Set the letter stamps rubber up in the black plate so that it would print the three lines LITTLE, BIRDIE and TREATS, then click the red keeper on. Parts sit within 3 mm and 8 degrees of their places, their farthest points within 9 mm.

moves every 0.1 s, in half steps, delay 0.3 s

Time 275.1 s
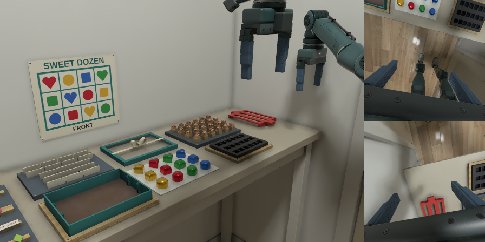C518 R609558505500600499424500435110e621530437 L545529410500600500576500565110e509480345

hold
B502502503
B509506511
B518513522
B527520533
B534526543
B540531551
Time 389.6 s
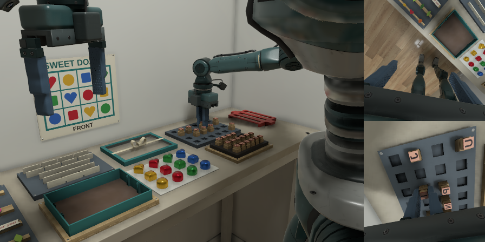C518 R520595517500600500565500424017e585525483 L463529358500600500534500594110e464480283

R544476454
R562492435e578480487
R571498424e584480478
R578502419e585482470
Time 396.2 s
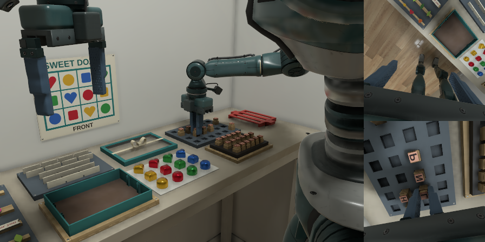C518 R514595498500600500565499424016e585529480 L463529358500600500534500594110e464480283

R561476492
R587492488e585462498
R602498483e595458489
R608500482e599458477
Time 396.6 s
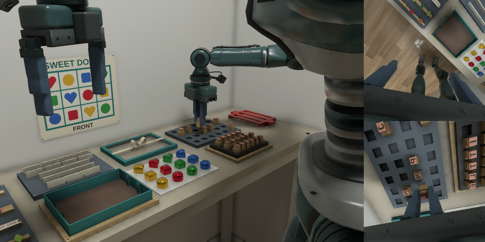C518 R518584497500600500565500424016e590525482 L463529358500600500534500594110e464480283

R606502482e594466464
R594504487
R573506491
R543518494
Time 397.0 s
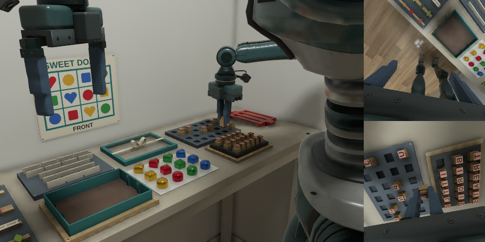C518 R539583494500600500565500424016e609516480 L463529358500600500534500594110e464481283

R516528497
R504528498
R500520500
R500512500
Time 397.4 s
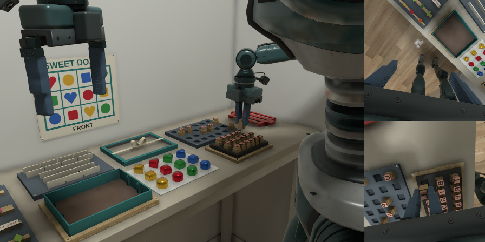C518 R552586492500600500565500424016e622513472 L463529358500600500534500594110e464481283

hold
hold
hold
R500504500
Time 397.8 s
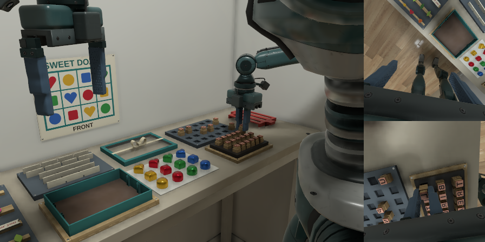C518 R552589492500600500565500424016e621515472 L463529358500600500534500594110e464481283

R502508500
R502514500
R500518500
R498516500
R500514500
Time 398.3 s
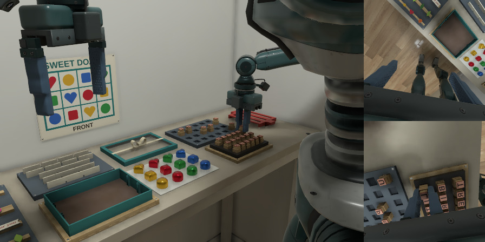C518 R553591492500600500565499424016e621515472 L463529358500600500534500594110e464481283

R500510500
R500506500500498500510
hold
R500502500500500500500
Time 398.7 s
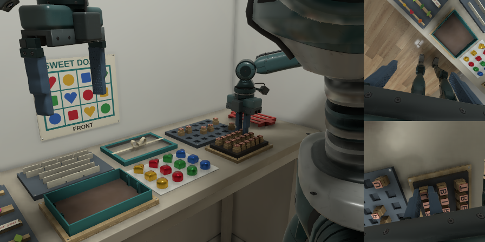C518 R552594492500600500565499424016e621516472 L463529358500600500534500594110e464481283

hold
R500498500
R500488500
R500478500
R502468500500502500500
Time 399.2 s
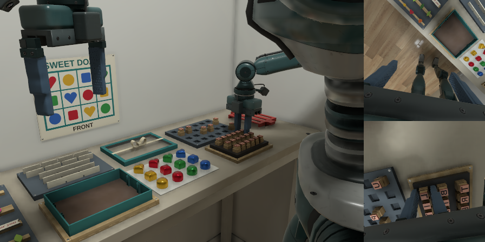C518 R552595492500600500565499424026e620516472 L463529358500600500534500594110e464481283

R504464502500504500517
R511474511500512500500
R518490520500522500500
R524500524500530500500
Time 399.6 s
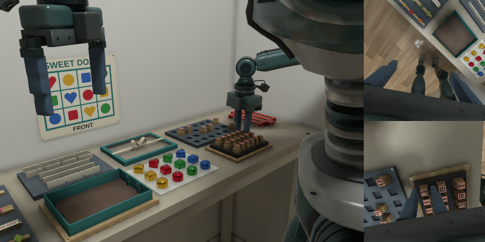C518 R553590492500600500565500424026e621515472 L463529358500600500534500594110e464481283

R526500526500534500500
R529500529500536500500
R529500529500536500500
R529502529500536500500
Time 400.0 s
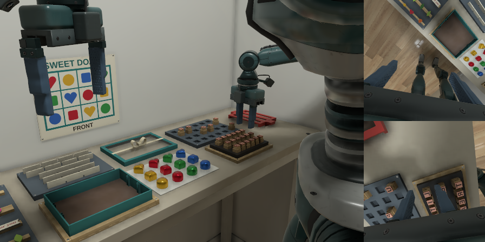C518 R555587495500600500556500417043e624514470 L463529358500600500534500594110e464481283

R527500531500536500500
R527500531500536498500
R527500531500536498500
R529500529500536500500
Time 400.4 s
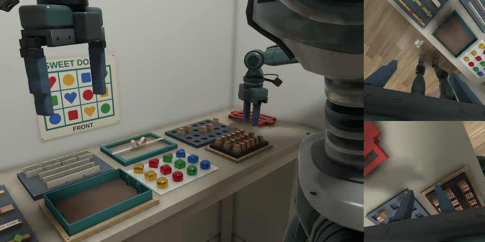C518 R562587502500600500530500404043e626516466 L463529358500600500534500594110e464481283

R529500529500536500500
R527500529500536500500
R527500529500536500500
R527500529500536500500
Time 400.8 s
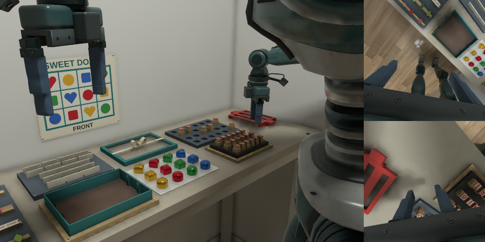C518 R568587508500600500503500400043e626518464 L463529358500600500534500594110e464481283

R527500531500536500500
R529500529500536498500
R529500529500536498500
R527500529500534500500
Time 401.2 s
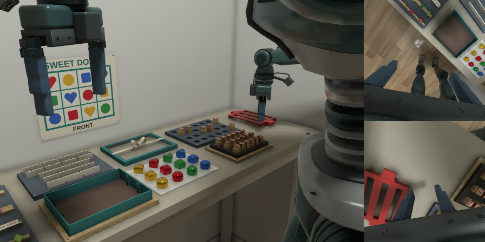C518 R573587513500600499480499402043e626520463 L463529358500600500534500594110e464481283

R527500531500536500500
R529500529500536500500
R527500529500536500500
R525502528500534500500
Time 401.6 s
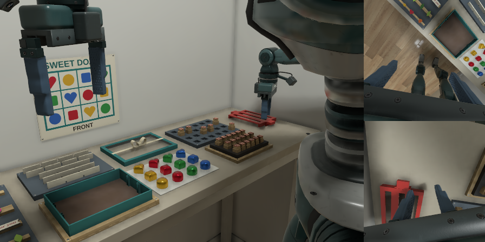C518 R580587520501600499453500412043e625521462 L463529358500600500534500594110e464481283

R524504526502530498500
R516514518502520498500
R509526509500512500500
R506528503
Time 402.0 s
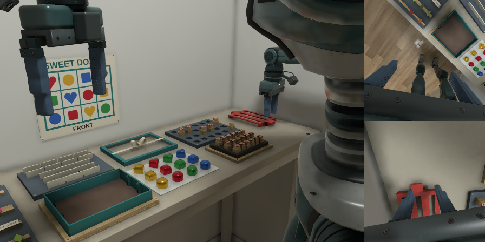C518 R585587526500600499431499427043e623522463 L463529358500600500534500594110e464481283

R502518502
R500508500
hold
hold
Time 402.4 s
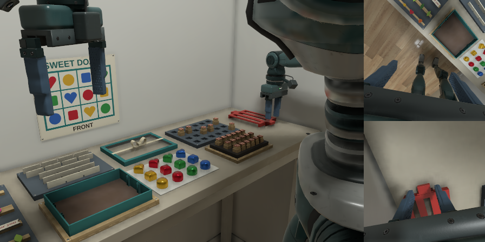C518 R588591529501600499424500435043e622524464 L463529358500600500534500594110e464481283

R500500500
R500502500
R500510502
R500518502
R500524502
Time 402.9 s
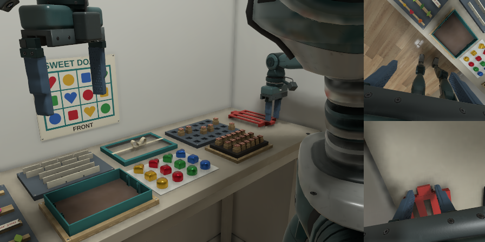C518 R588592529501600499424500435043e621524464 L463529358500600500534500594110e464481283

R500526502
R500518500
R500510500
hold
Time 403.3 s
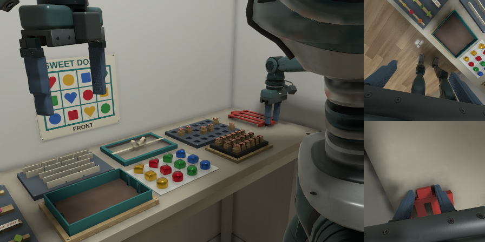C518 R588596529501600499424500435043e620525464 L463529358500600500534500594110e464481283

hold
hold
R500500500500500500460
R500500500500500500460
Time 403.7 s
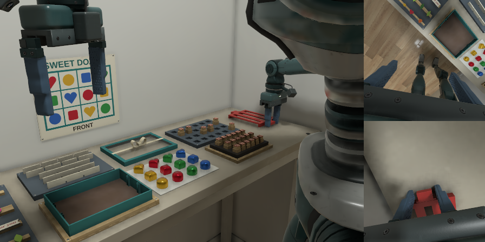C518 R588598529501600499424500435043e619526464 L463529358500600500534500594110e464481283

R500500500500500500461
hold
hold
hold
R500494500
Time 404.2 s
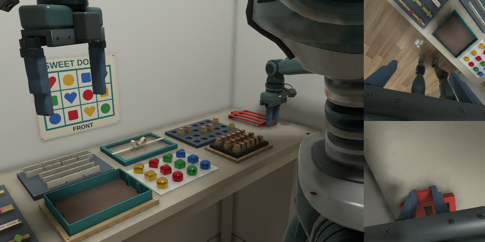C518 R588598529501600499424500435029e619526464 L463529358500600500534500594110e464481283

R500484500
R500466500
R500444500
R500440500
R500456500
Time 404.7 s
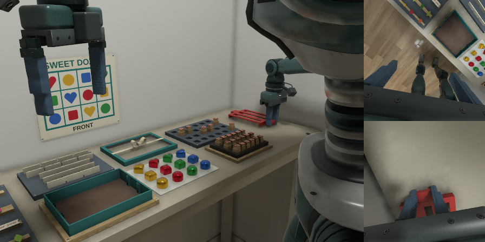C518 R588597529501600499424500435029e620526464 L463529358500600500534500594110e464481283

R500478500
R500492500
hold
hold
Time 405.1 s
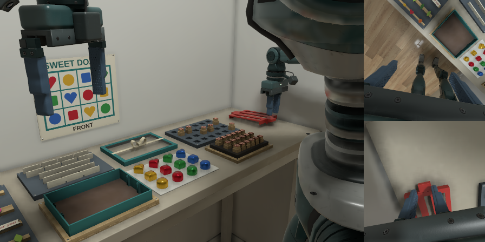C518 R588587529501600499424500435030e623522464 L463529358500600500534500594110e464481283

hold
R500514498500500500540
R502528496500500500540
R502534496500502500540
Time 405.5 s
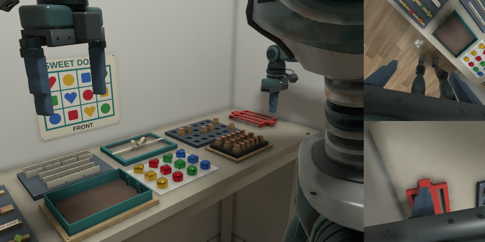C518 R588585529501600499424500435000e623522464 L463529358500600500534500594110e464481283

R500532496500502500533
R500520498
hold
hold
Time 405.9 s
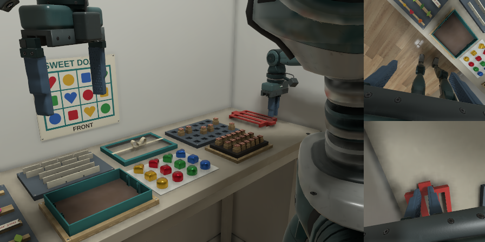C518 R588589529501600499424500435015e622523463 L463529358500600500534500594110e464481283

hold
R502508500
R502518498
R500526498
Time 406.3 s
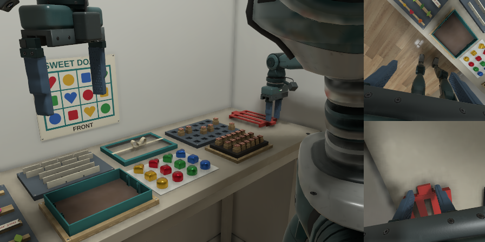C518 R588592528501600499424500436044e622524463 L463529358500600500534500594110e464481283

R498526500
R498518500
R500510500
hold
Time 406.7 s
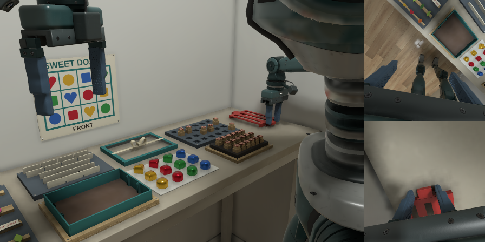C518 R589596528501600499424500436044e621525463 L463529358500600500534500594110e464481283

hold
R500500500500500500460
R500500500500500500460
R500500500500500500460
R500500500500500500466
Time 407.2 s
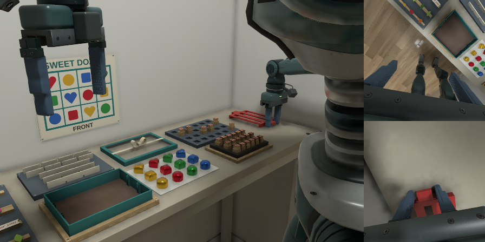C518 R589598528501600499424500436044e620526463 L463529358500600500534500594110e464481283

hold
hold
R500498500
R500490500
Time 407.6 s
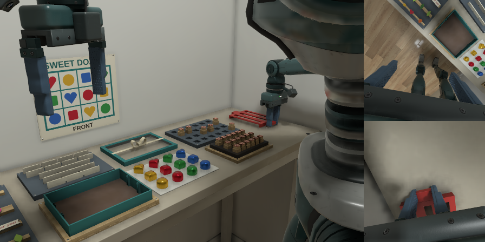C518 R589598528501600499424500436029e620526463 L463529358500600500534500594110e464481283

R500478500
R500454500
R502438500
R500446500
R500466500
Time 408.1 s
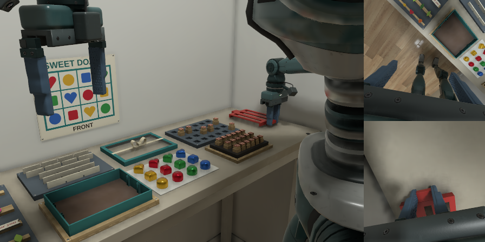C518 R589596528501600499424500436029e621526463 L463529358500600500534500594110e464481283

R500484500
hold
hold
hold
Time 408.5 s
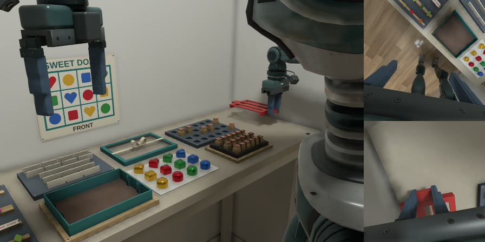C518 R589587528501600499424500436029e623522463 L463529358500600500534500594110e464481283

hold
hold
R498500500
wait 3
R498500498502496502500
R495500493502492502500
R491500485500482500500
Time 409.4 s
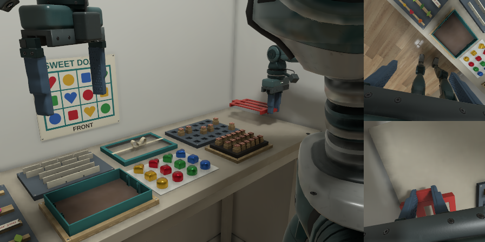C518 R588585528501600499424500436029e623522463 L463529358500600500534500594110e464481283

R486500477500472500500
R483500470500466500500
R481500470500464500500
R481500470500464500500
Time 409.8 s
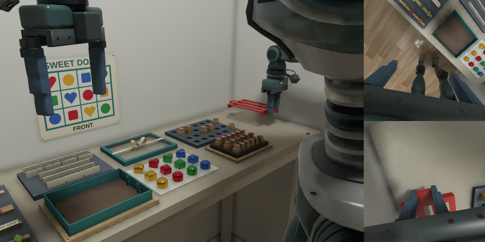C518 R587585527500600499428500431029e624522462 L463529358500600500534500594110e464481283

R481502470500464500500
R481500470500464500500
R481500470500464500500
R481500468500464502500
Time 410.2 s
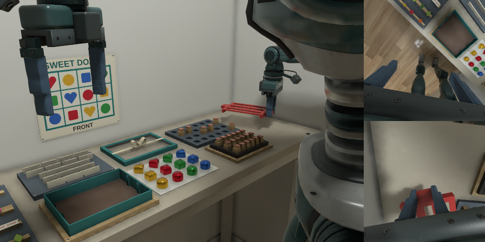C518 R583586520501600499451500413029e627521461 L463529358500600500534500594110e464481283

R481500468500464502500
R481500470500462500500
R481500470500462500500
R481500470500464500500
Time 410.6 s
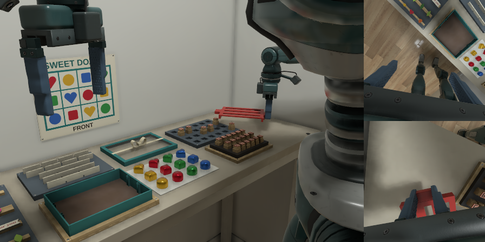C518 R579586513500600500476500403029e629519459 L463529358500600500534500594110e464481283

R481500470500464502500
R481502470500464502500e502500496
R481500470500464500500e499512490
R481500470500464500500e497510494
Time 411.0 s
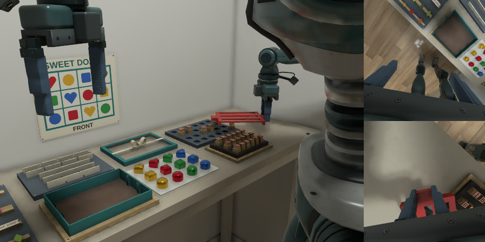C518 R575586507501600500503500400029e630517459 L463529358500600500534500594110e464481283

R481500470500464500500
R481500470500464500500
R481500470500464500500
R481500470500464502500
